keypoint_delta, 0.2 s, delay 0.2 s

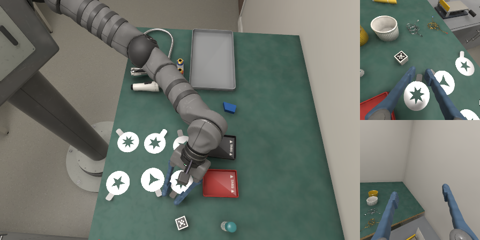R -491 276 -220, 77 7 -64, -56 -41 -72, 124. L -21 678 69, -36 77 -53, -83 0 56, 27. Camera 716, 0 91 42, 100 0 0

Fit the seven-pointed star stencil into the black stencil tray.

R500500500 L499505499501501500501501500
